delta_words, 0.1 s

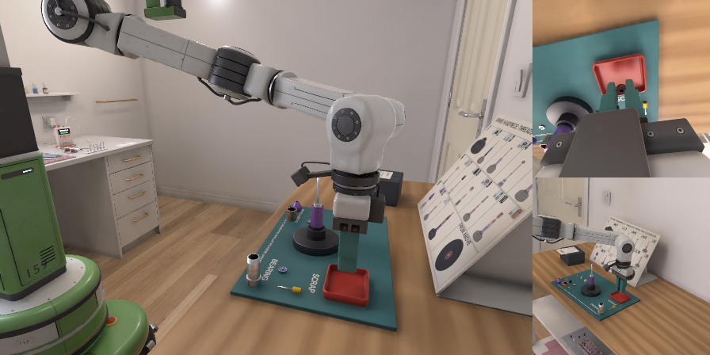R 133 278 440, 0 100 0, -32 0 -95, 15. Base. Camera 340, 0 29 96, 100 0 0

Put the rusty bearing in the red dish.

R down 14 tipaway 0 close 4
